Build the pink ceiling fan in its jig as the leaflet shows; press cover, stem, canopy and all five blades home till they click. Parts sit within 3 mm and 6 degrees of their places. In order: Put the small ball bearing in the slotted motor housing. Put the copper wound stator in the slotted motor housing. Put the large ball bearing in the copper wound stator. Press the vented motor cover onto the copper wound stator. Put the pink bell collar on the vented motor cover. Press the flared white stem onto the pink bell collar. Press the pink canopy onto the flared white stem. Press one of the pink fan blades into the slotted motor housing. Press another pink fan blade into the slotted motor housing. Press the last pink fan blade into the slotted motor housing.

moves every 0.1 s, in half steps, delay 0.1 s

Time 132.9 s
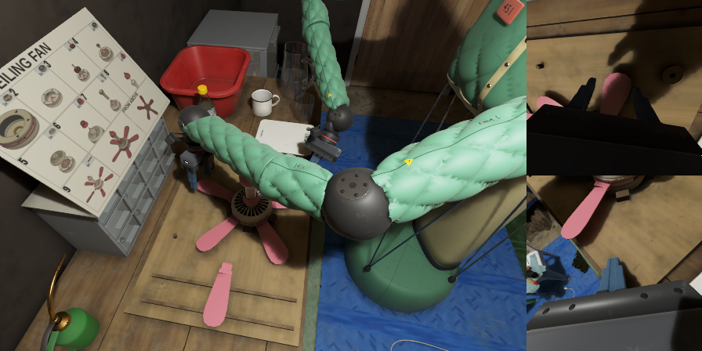C550 R531693406453570446425500566000e541598545 L445683391493599484539517590057e537600314

L501496409507438498500
L504502409506436500500
L507502409506434500500
L512500409506432500500
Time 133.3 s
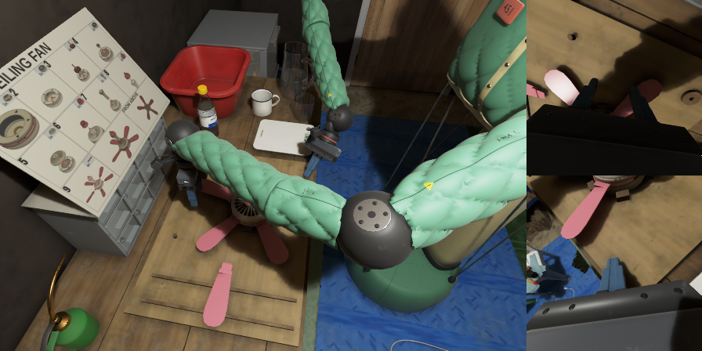C550 R531693406453570446425500566000e541598546 L445681373500599487497513599058e541601302

L518502412506434503500
L528502416506434503500
L537502416506434503500
L544502417504436504500
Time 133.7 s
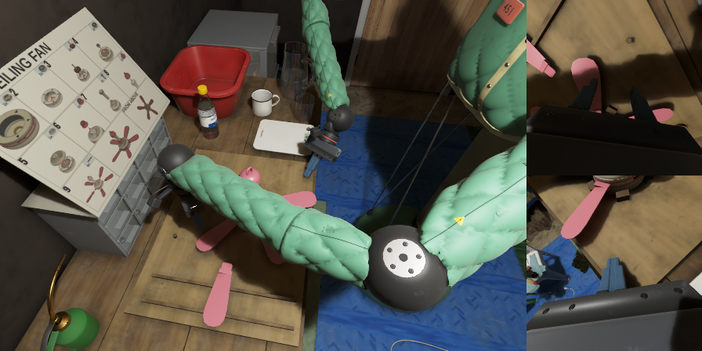C550 R531693406453570446425500566000e541598546 L449681354504600493448508585058e550603288

L549504414504436504500
L552504408504436504500
L553506404503440503500e564500425
L549506409501444504500
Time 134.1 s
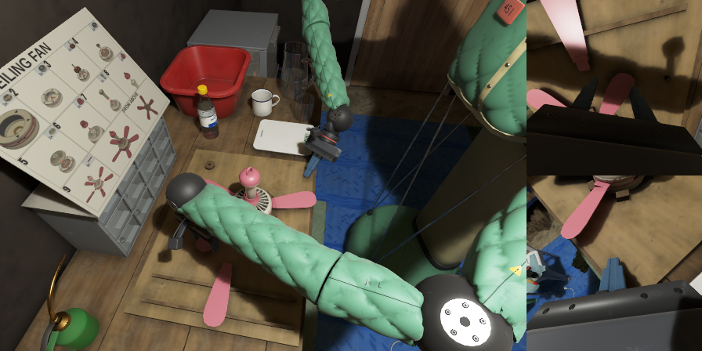C550 R531693406453570447425500566000e541598546 L459681335502600498414503551058e563606271

L544508417501452504500
L533520443501468501500
L515530473500484500500
L504524493500494500500
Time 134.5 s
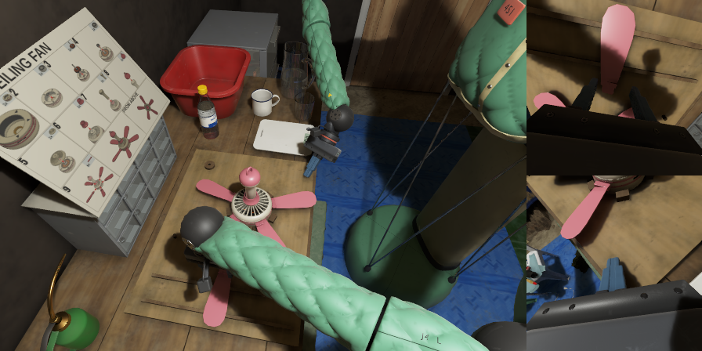C550 R531693406453570447425500566000e541598546 L468683318500600500402500519058e576606258

L503510500
hold
hold
hold
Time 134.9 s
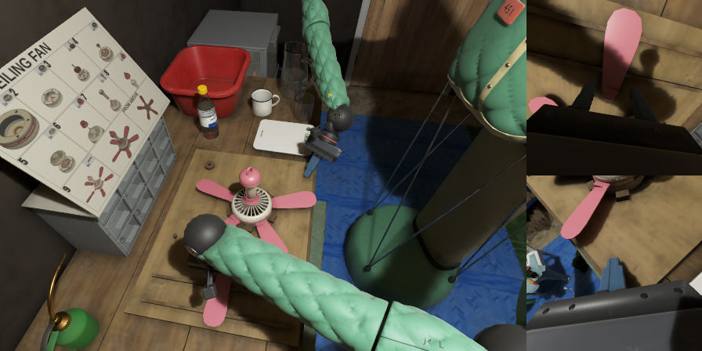C550 R531693406453570447425500566000e541598546 L468686316500600500401500516058e577607258

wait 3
L500500503
hold
hold
L501502501
hold
L501504501
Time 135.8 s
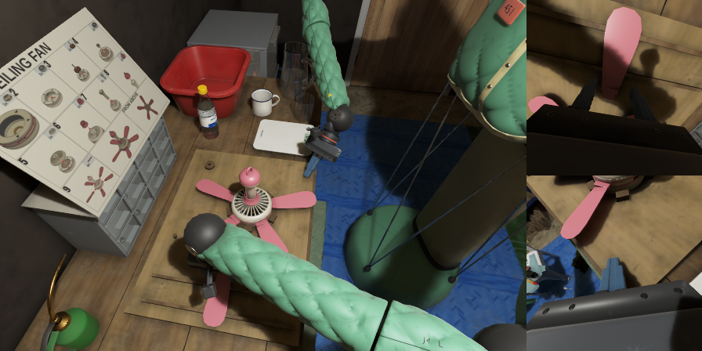C550 R531693406453570447425500566000e541598546 L468686317500600500401500517058e577607258

L504518501
L509532503
L507538504
L504532501
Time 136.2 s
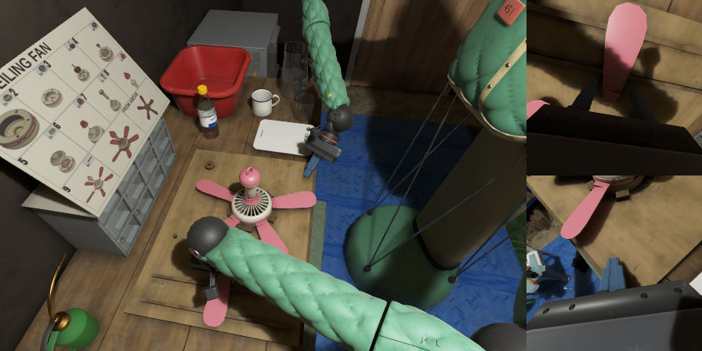C550 R531693406453570447425500566000e541598546 L469690317500600500401500517058e577608258

L503520500
hold
hold
L500500503500500500460
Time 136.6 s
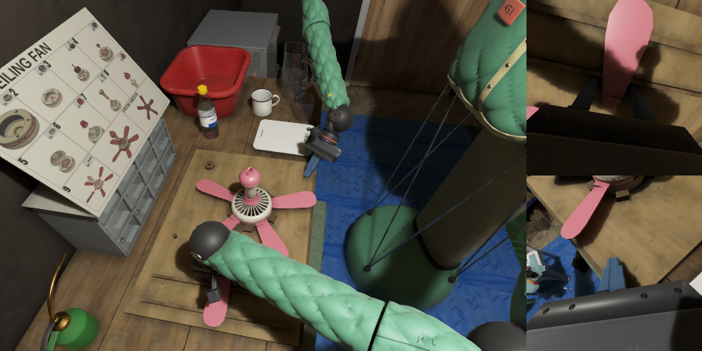C550 R531693406453570447425500566000e541598546 L469694317500600500401500517058e577610259

L500500503500500500460
L501500501500500500460
L501502501500500500490
L501502501500500500490
L501500501500500500490
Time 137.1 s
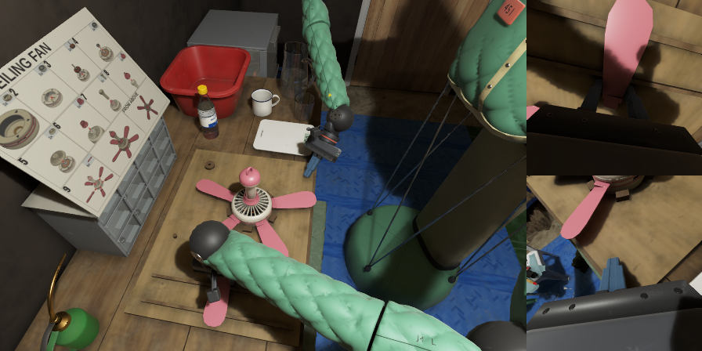C550 R531693406453570447425500566000e541598546 L469694317500600500401500517041e577610259

hold
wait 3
L500476500
L497452506499502501500
L484448534500518500500
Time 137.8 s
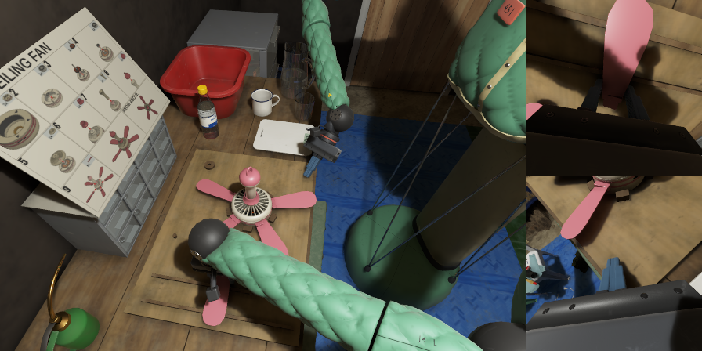C550 R531693406453570447425500566000e541598546 L469690317500600500401500517041e577610259

L469458564500536497500
L455476587497548497500
L449492596497556497500
L450500599497562497500
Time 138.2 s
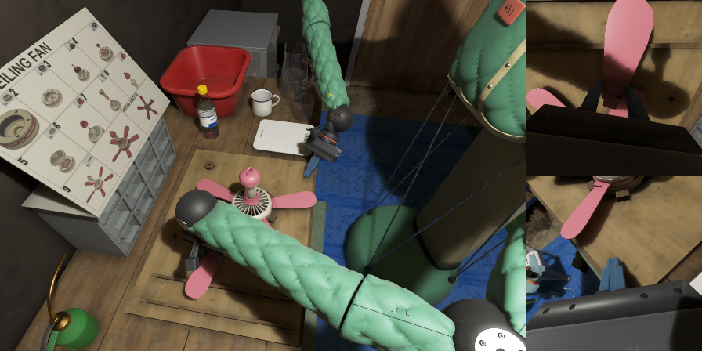C550 R531693406453570447425500566000e541598546 L462683332502600499410502544041e569607265

L451500591499562499500
L454500589499564499500
L461500584497564500500
L472500584497564500500
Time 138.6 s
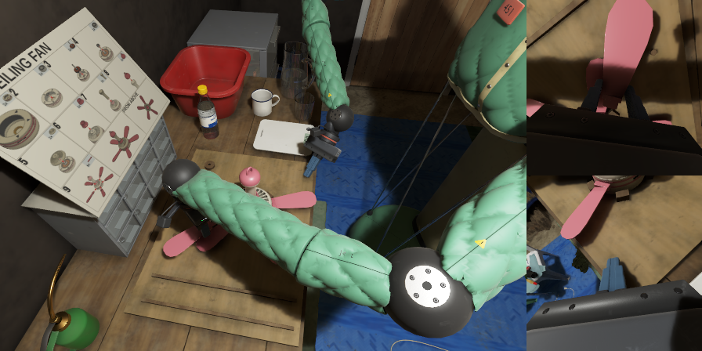C550 R531693406453570447425500566000e541598545 L451683352503600497441505580041e554606283

L479500582497564500500
L490500585497566500500
L500500586496566499500
L510500585496566501500
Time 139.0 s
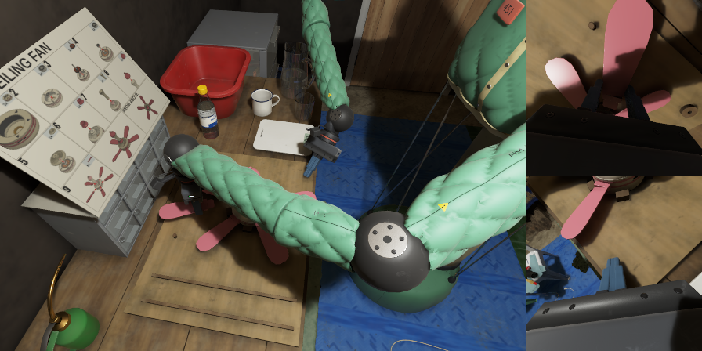C550 R531693406453570447425500566000e541598545 L447683370501600493486507599041e545604297

L519500582497566500500
L531502574497564500500
L538500573499564501500
L546502564497564503500
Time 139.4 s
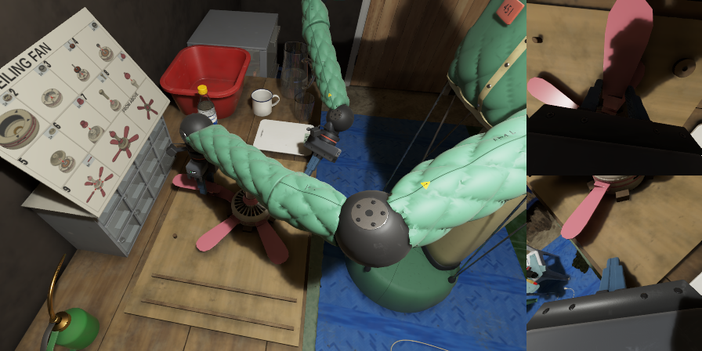C550 R531693406453570446425500566000e541598545 L452683388497599491534510593041e541602305

L553500560497566503500
L559500551499564501500
L563502544499564501500
L567502534499564501500
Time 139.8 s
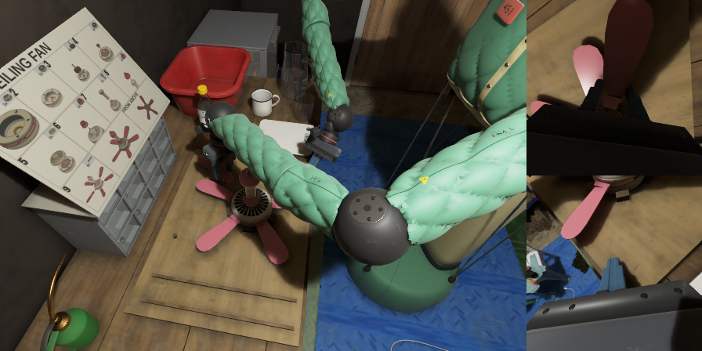C550 R531693406453570446425500566000e541598545 L463683400490599492574513566041e540600305

L571502527499566501500
L572502517499566501500
L574504507500566503500e509482464
L572508494500562503500
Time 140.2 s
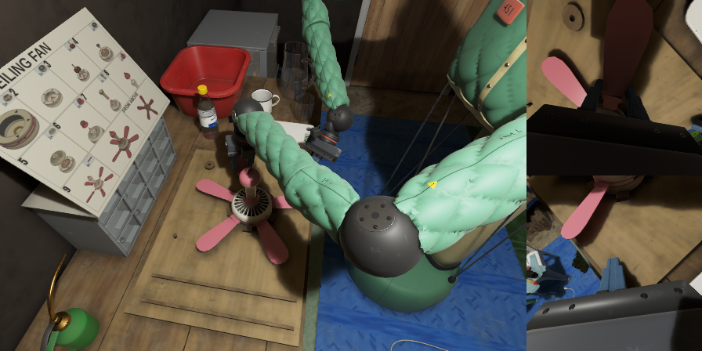C550 R531693406453570446425500566000e541598545 L479683405485599497596515522041e541598300

L566512489500558503500
L545528485500540503500
L525540485500522500500
L510534484501510499500
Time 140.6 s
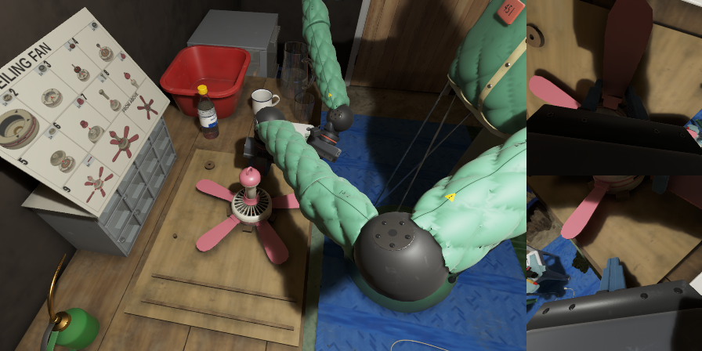C550 R531693406453570446425500566000e541598545 L490687403482598502597518487041e545596291

L500516483
L498504487500500500500
hold
hold
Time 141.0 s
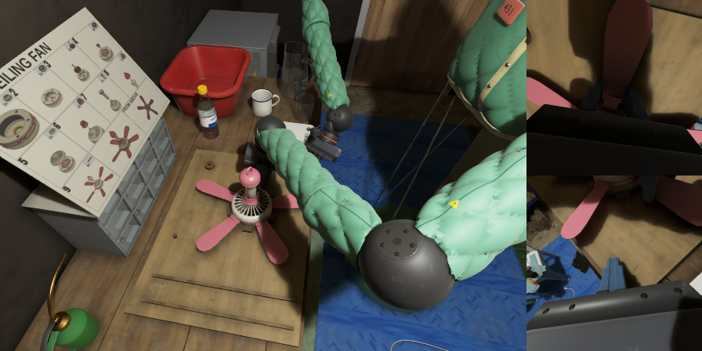C550 R531693406453570446425500566000e541598545 L491690400483599503597517484041e546597289

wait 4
L501500499
hold
L501502499
L501502499
hold
L500500497
L498502493
L496502490
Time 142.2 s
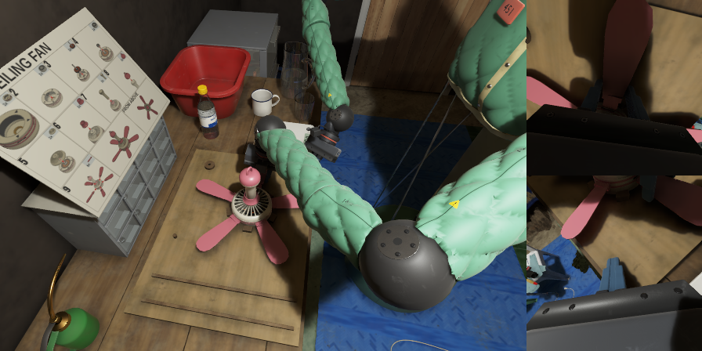C550 R531693406453570446425500566000e541598545 L491690400483599503597517484041e547597289

L497502489
L500500489
L501500493
hold
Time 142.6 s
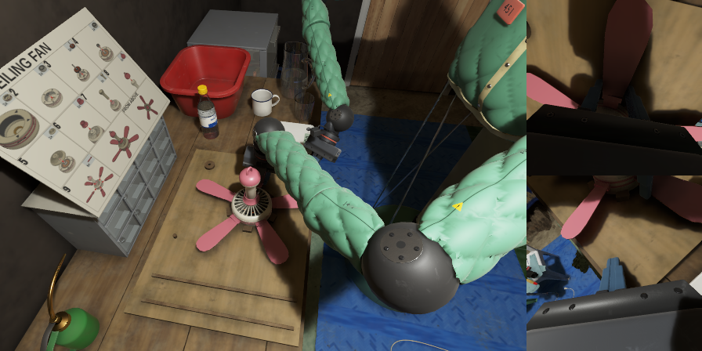C550 R531693406453570446425500566000e541598545 L490690398483599503597517484041e547597287

L501502499
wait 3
L501502493
L500502486
L500500483500502500500
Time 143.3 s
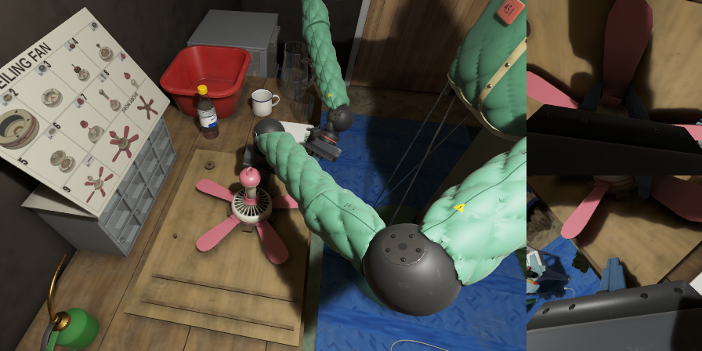C550 R531693406453570446425500566000e541598545 L490690397483599503597517484041e548596287

L500500486
L500502492
hold
hold
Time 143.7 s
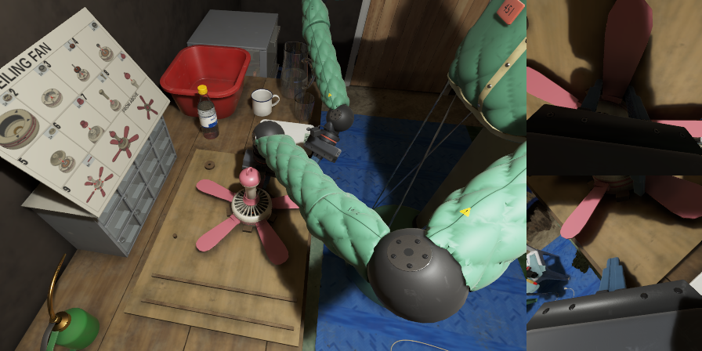C550 R531693406453570446425500566000e541598545 L489690395483599503597517483041e548596285

L500502497499500501535
hold
hold
hold
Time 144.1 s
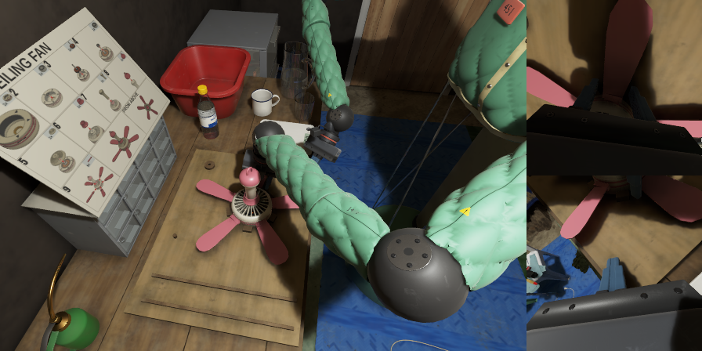C550 R531693406453570446425500566000e541598545 L489690394483598503597518483066e548596285

L501500499
hold
L503502508
L505504524
L508504544
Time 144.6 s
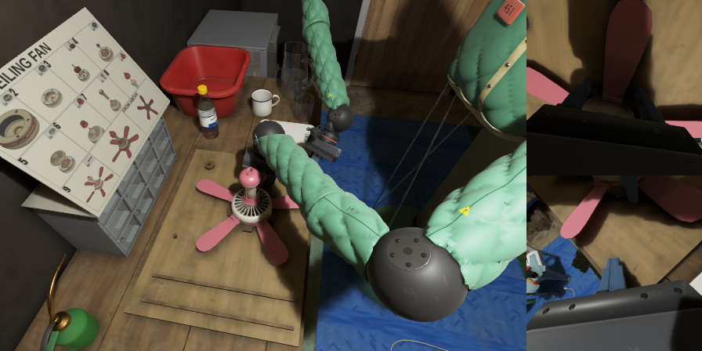C550 R531693406453570446425500566000e541598545 L490690396483598503597518483076e548596285

L513504562500498500500
L514504575
L514504578e474512561
L511504566e478510554
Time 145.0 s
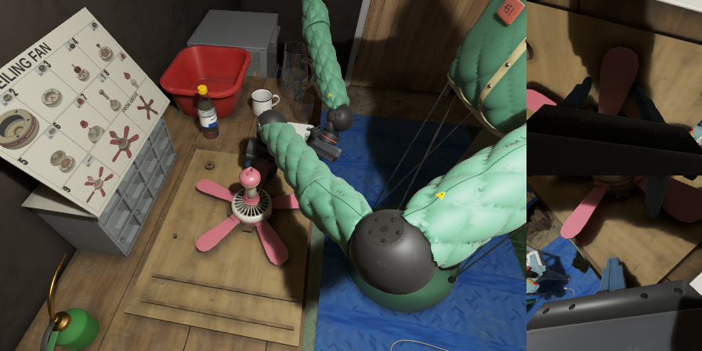C550 R531693406453570446425500566000e541598545 L492691409483598502597517484076e544599294

L508504549e484508543
L506504528
hold
hold
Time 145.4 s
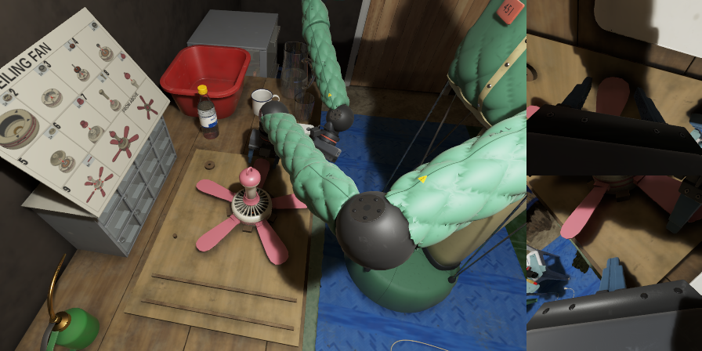C550 R531693406453570446425500566000e541598545 L493692419483598502597517484076e541600303

hold
L501500499501498499460
L501500499501498499460
L501502499500500500460
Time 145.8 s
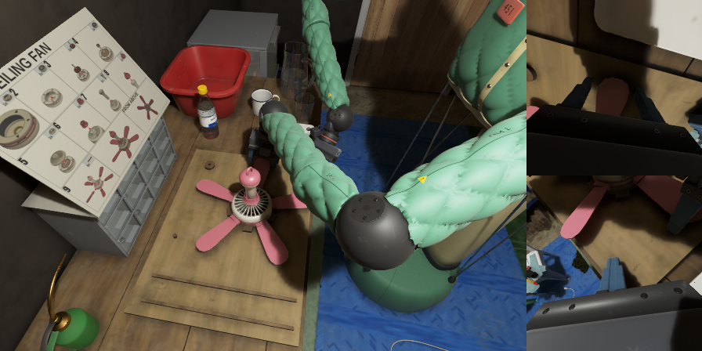C550 R531693406453570446425500566000e541598545 L493692419483599503597517484076e541601303

L501502499500500500460
L501500499500500500460
L501500499501500501490
L501502499501500501490
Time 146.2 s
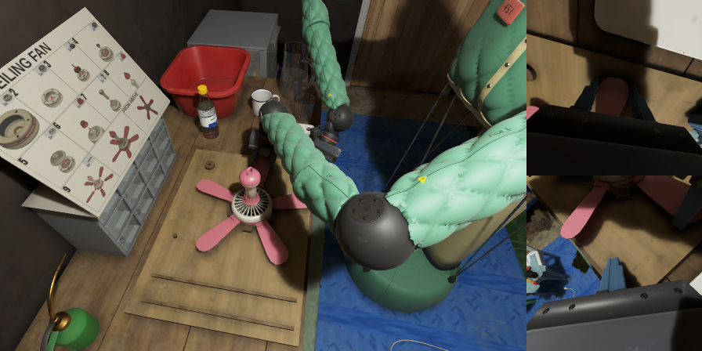C550 R531693406453570446425500566000e541598545 L493692419483599503597517484054e541601303

L501502499500500500490
hold
hold
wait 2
L500496494
